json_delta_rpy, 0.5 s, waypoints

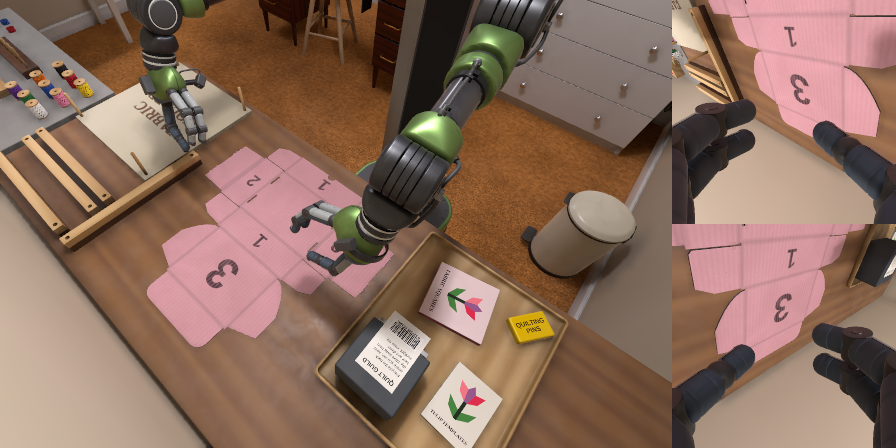R 628 -163 175, 27 71 -65, -26 71 66, 39, tips 0 -29 146, 12 27 147, -12 27 147. L 632 185 176, 25 -71 -65, 28 70 -66, 39, tips 0 29 145, 12 -27 146, -12 -27 147. Base. Camera 820 413 690, -40 -35 -84, -67 74 1

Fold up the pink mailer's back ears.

{"right": {"position": {"x": -0.6, "y": 1.5, "z": 0.5}, "rotation": {"roll": -0.1, "pitch": -0.2, "yaw": -0.1}, "thumb": {"thumb_x": 0.0, "thumb_y": -0.4, "thumb_z": 0.7}, "index": {"index_x": 0.0, "index_y": -0.1, "index_z": 0.3}, "middle": {"middle_x": 0.0, "middle_y": -0.1, "middle_z": 0.3}}, "left": {"position": {"x": -0.5, "y": 1.5, "z": 0.1}, "rotation": {"roll": -0.1, "pitch": 0.0, "yaw": 0.0}, "thumb": {"thumb_x": 0.0, "thumb_y": 0.6, "thumb_z": 0.0}, "index": {"index_x": 0.0, "index_y": -0.4, "index_z": 0.1}, "middle": {"middle_x": 0.0, "middle_y": -0.4, "middle_z": 0.1}}, "base": {"forward": 9.0, "left": -19.1, "turn_left": 1.7}}
